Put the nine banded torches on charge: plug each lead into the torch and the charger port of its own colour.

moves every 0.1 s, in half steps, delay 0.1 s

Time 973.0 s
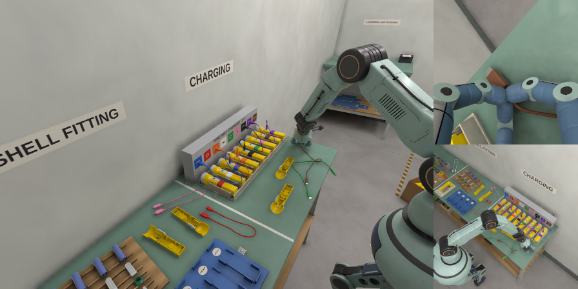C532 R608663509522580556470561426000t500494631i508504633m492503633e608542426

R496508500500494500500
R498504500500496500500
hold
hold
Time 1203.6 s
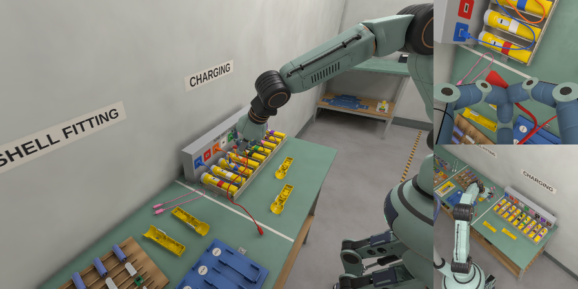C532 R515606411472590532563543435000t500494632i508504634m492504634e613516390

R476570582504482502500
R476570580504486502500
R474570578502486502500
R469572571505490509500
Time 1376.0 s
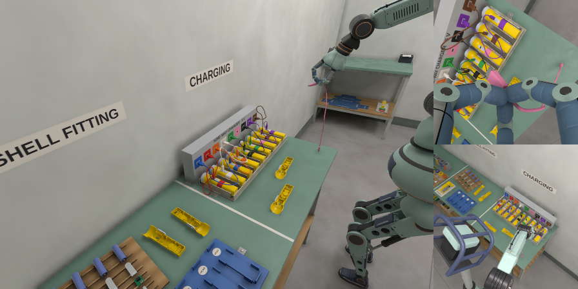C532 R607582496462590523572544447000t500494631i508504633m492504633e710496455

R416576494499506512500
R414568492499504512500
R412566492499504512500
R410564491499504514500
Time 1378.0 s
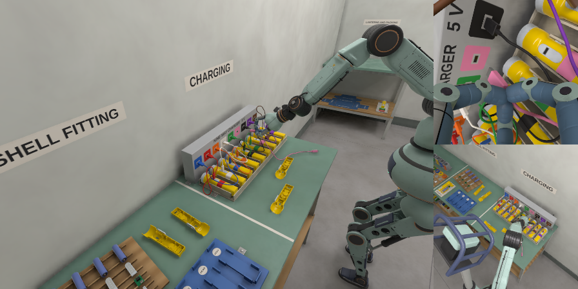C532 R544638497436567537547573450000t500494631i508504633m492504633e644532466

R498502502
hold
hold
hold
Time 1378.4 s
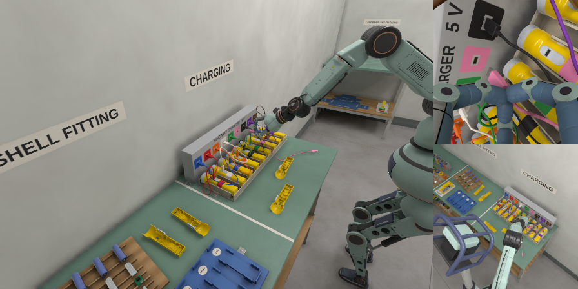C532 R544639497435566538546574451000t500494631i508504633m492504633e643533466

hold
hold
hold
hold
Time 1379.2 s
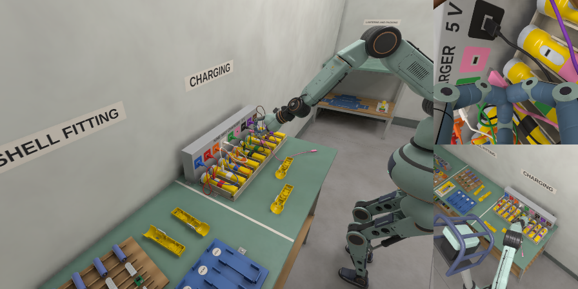C532 R543639497435566538546574451000t500494631i508504633m492504633e643533466

R471510505502500502500
R467510507504498504500
R469510507504498504500
R473508505502498504500
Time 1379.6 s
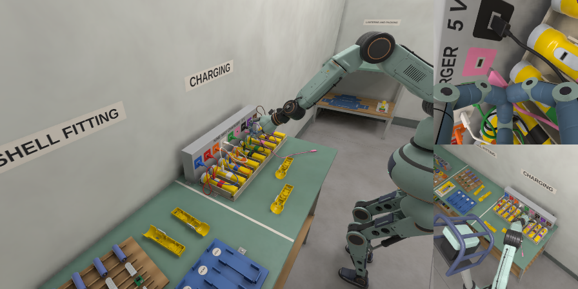C532 R536641499433563539544576453000t500494631i508503633m492504633e639539467

R480508504
R486504503502500502500
R492504501
hold
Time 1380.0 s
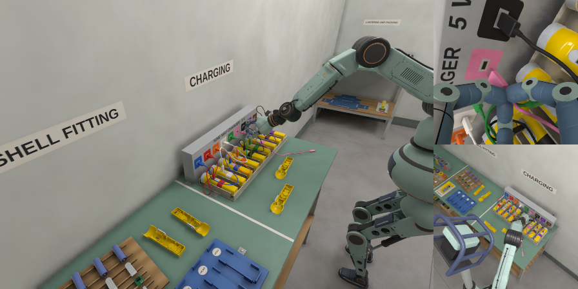C532 R533642499432562539543577453000t500494631i508503633m492504633e637542467

hold
hold
hold
R497496506498500502500
R495494512498502502500
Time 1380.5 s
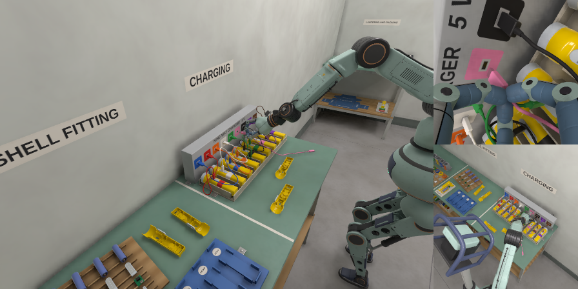C532 R533642500432562539543577453000t500494631i508503633m492504633e637542467

R493496509
R492502503
R492502501
R492504501
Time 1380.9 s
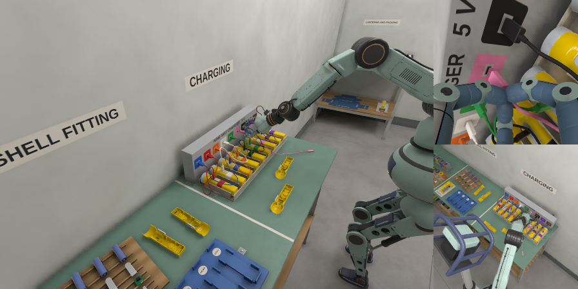C532 R532642501432562539542577452000t500494631i508503633m492504633e637543468

R492506501
R490506501
R490502503
R491498507
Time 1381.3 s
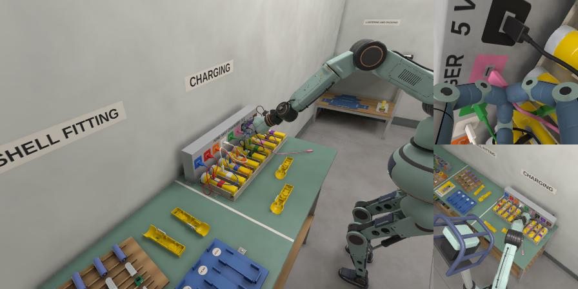C532 R530642501432562539542577452000t500494631i508504633m492504633e636544468

R489498511
R487498513t500508494
hold
hold
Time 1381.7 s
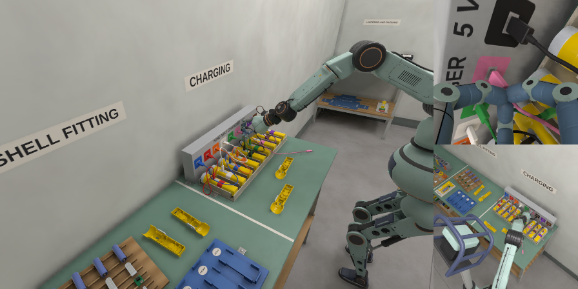C532 R529642502432562539543577452000t500495631i508504633m492504633e635545468

hold
hold
hold
hold
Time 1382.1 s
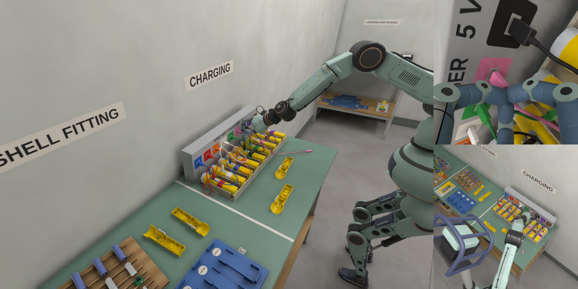C532 R529642502432562539543577452000t500495631i508504633m492504633e635545468

hold
R491502507
R489502511
R487502511
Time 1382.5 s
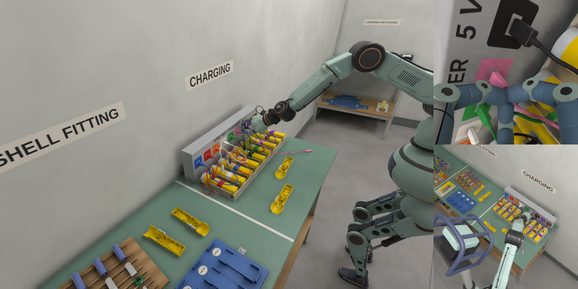C532 R528642503432562539543577452000t500495631i508504633m492505633e635546468

R487500513
R487500513500500502500
R489500511
R493500507m514491489
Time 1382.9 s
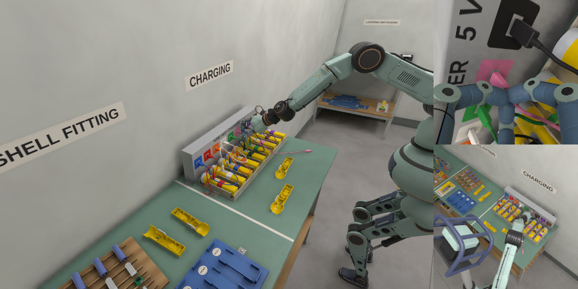C532 R528642503432562538543577452000t500495631i508505633m492506632e635547469

R498500504
R502500502
R504500498
hold
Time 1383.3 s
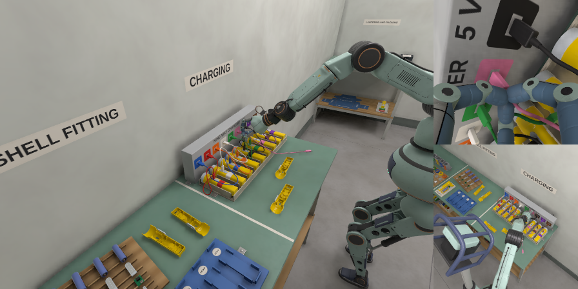C532 R528642503431562539542577452000t500495631i508504633m492504633e635546468

hold
Rt500508494
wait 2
Rt500504496i490495491m510495491
Rt500495500i499500497m501500497
Rt500489501i506504499m494504499
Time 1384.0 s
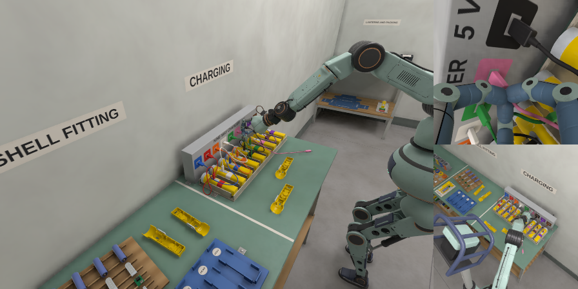C532 R528642503431562539542577452000t500494631i508504633m492504633e635546468

R502498500i507505500m493505500
Ri507505501m493506501
Ri503502501m495504501
Rm496503501
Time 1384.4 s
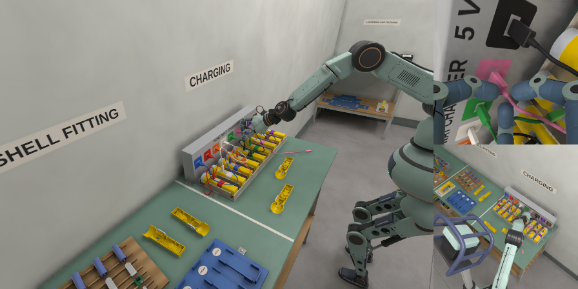C532 R529642503431562539542577452017t500483632i514508632m485509632e635545468

R502498498
R517484490
R534468479m500500501
R545460474494504495500m501499500
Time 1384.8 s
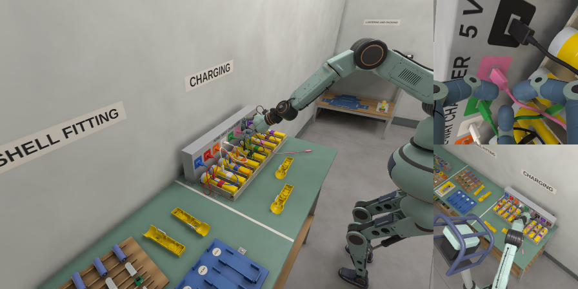C532 R531640501431561539542577452020t500483632i515508633m482510633e637543468

R547460474489510491500m502498500
R542464480487512489500m502498499
R538470482485512487500
R546474480481514486500
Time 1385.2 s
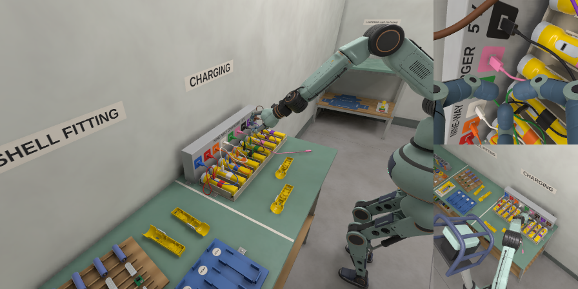C532 R542631496439570538543569442019t500483632i515508633m484509633e645530465

R556478483481516486500m501500500
R551484489479520484500
R543496494477524484500
R544504498472534481500
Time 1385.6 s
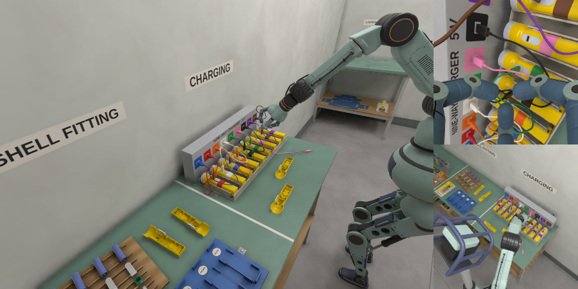C532 R552627493451580534541556428018t500483632i515508633m485509633e650524464

R552508501468544481500
R558510498467552483500
R558512500469558485500
R558512502473562487500
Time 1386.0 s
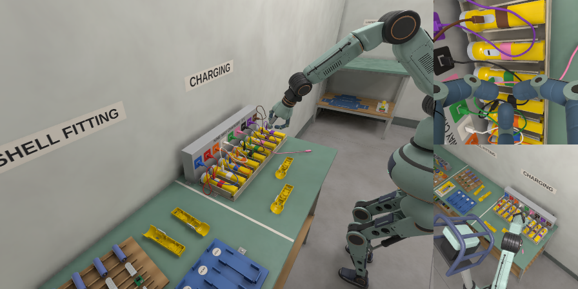C532 R566630492475593526513530406018t500483632i515508633m485509633e653522465

R556514501477564490500
R556512499482566494500
R554512499488566495500
R554512499493564493500
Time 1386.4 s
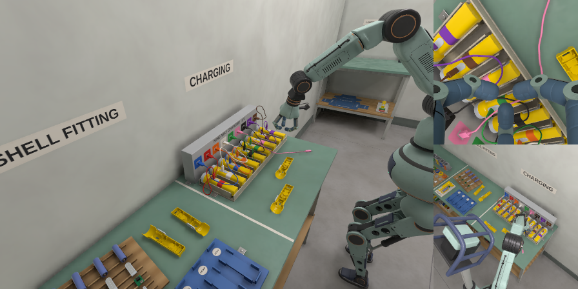C532 R579633492492597521466517408018t500483632i515508633m485509633e654521466

R555514497495566491500
R553516497499566488500
R552518499504564484500
R550522499506564480500
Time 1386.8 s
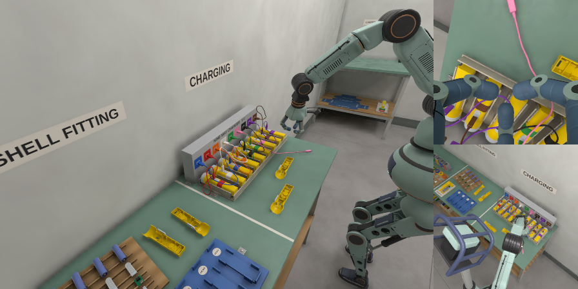C532 R592636491511597520428522435018t500483632i515508633m485509633e653522467

R549526497506562476500
R543536496505560472500
R536544497505556468500
R526552498505550464500
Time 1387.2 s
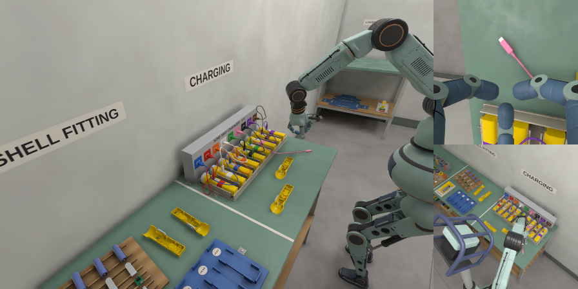C532 R601642491535593515412538470018t500483632i515508633m485509633e648528468

R518554498503540466500
R514558499500524478500
R510558501499510492500
R508546499500502498500
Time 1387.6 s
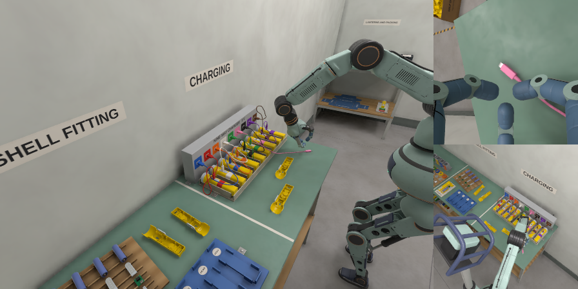C532 R606654490555583505417556492018t500483632i515508633m485509633e637545472

R504532498
R500516500
hold
hold
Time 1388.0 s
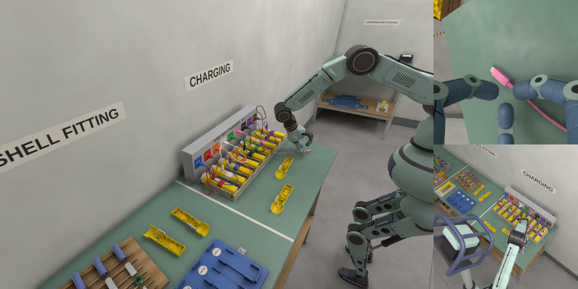C532 R607660490556583505418556492018t500483632i515508633m485509633e634550473

hold
R508508501500502502500
R514518503
R514524505
R510526505
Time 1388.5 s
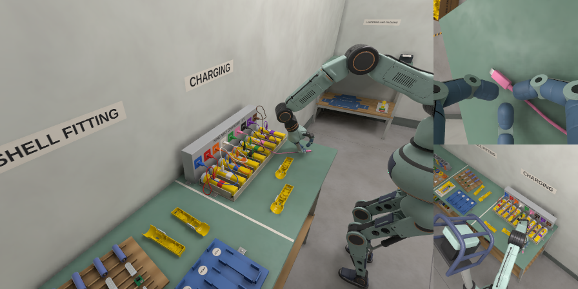C532 R608662490555583505417555493018t500483632i515508633m485509633e635549474

R506522503
R502516500
R502510500
hold
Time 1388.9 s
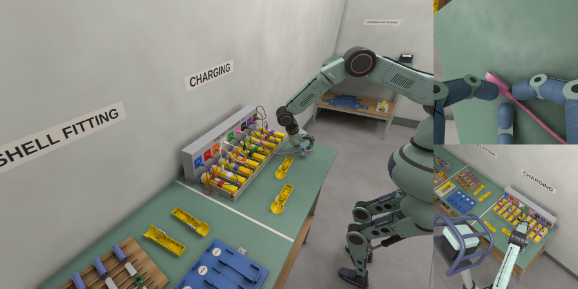C532 R609666491555583505417555493017t500483632i515507632m485507632e634552474

Ri500502501
Ri500503501m500502501
Rt500505500i496500501m504500501
Rm504499501
Rt500505500i495499500m505499500
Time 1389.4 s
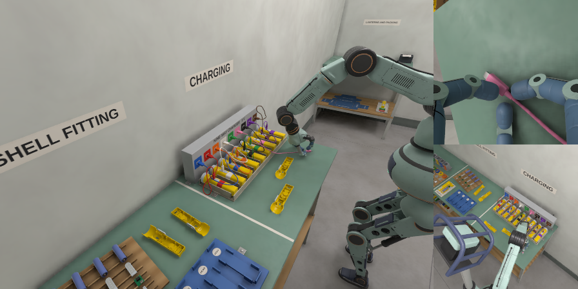C532 R609666491554584505416554493016t500484632i514506632m486507632e634551474

Rt500504500i495499500m505499500
R502506500t500504500i495499500m505499500
Rt500504500i496499500m504499500
Rt500500499i499501500m501501500
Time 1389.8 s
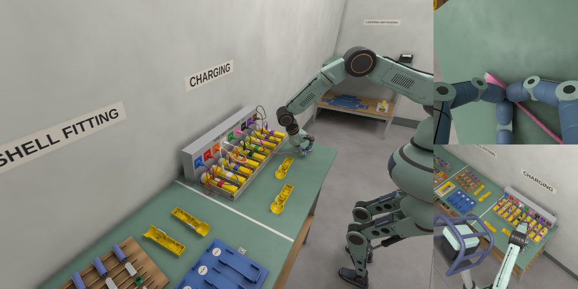C532 R609666491555584505417555493004t500490633i510504633m491504633e634552474

Rt500502498i496500497m503499497
Rt500503498i495499496m505499496
Ri494499496
Rm506498496
Rt500503498i493498495m507498495
Ri492498495m508497495
Rt500504498i491497494m509497494
R502500500i490497493m509497493
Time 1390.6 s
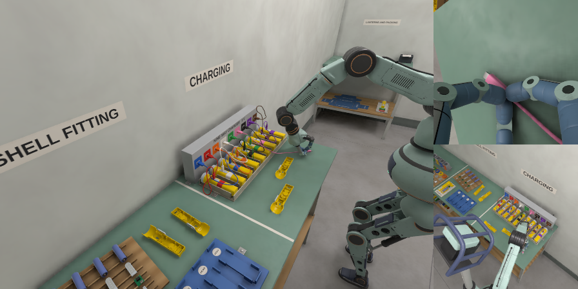C532 R609666491555584505417555493003t500492631i510503632m491503632e634552474

R502494500t500504498
R502486500t500505498i490496493m510496493
R500478500t500505497i489495492m510495492
R500472500t500506497m511495492
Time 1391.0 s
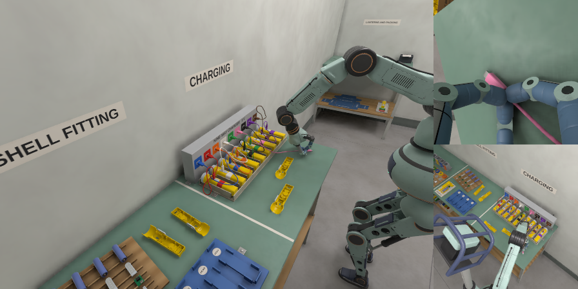C532 R610665491555583505417555493001t500493630i509504632m492504632e634551474

R500472500i488494491m512494491
R500474500
R500478500t500507495i486493489m513493489
R500488500
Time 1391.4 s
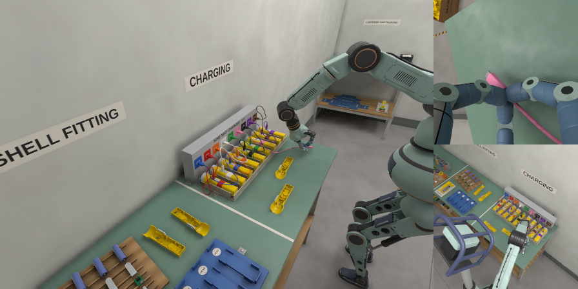C532 R609658491555583505417555493000t500494631i509504632m492504632e637546474

hold
hold
hold
hold
hold
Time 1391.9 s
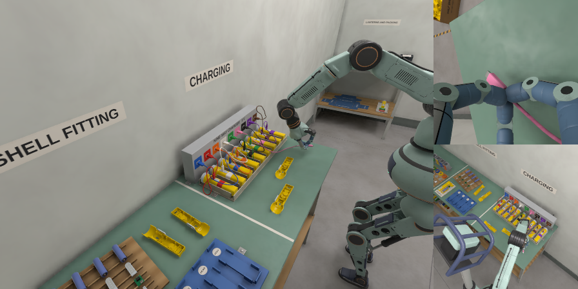C532 R609657491555583505417555493000t500494630i508503632m492504632e637546474

R490476503499508512500
R479452506498516524500
R473436509499522534500
R467430509500528542500
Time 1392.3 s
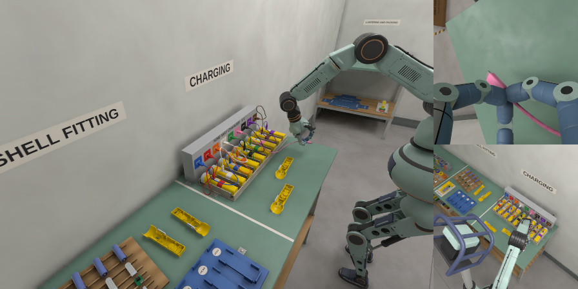C532 R605649492541591499409541502000t500494630i508503632m492504632e643536475

R459432510503534549500
R451438513507538551500
R442452515511540551500
R434462514515540552500
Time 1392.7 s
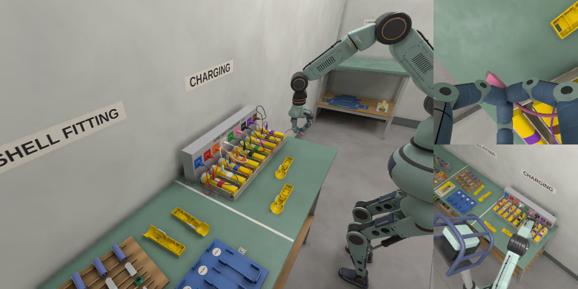C532 R593636495503600498405504530000t500494630i509503632m492504632e657521474

R430476515517538550500
R428488517522536546500
R434496514522532540500
R445500509519526534500
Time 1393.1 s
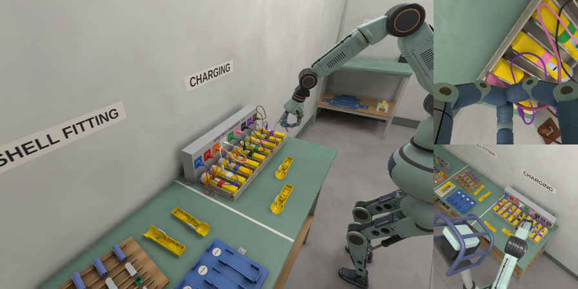C532 R579632499474596514419471550000t500494630i508503632m492504632e660517471

R453504508517522528500
R457504506516518522500
R461502506516516518500
R459502508516516518500
